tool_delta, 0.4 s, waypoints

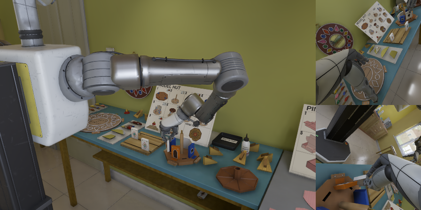R 32 544 1030, -7 94 33, -99 -2 -15, 0, tips 17 41 134, 18 61 135, 7 49 68, -11 47 60. L -510 428 1328, 0 100 0, -91 0 -42, 104, tips 9 10 133, 25 -112 135, 6 -113 135, -11 -113 131. Base. Camera 650, -1 33 94, 100 3 0

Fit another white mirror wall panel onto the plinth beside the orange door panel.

R504490511499500501500t504536481i507466480m500500500r500499500 L500500500t500500500m500500500
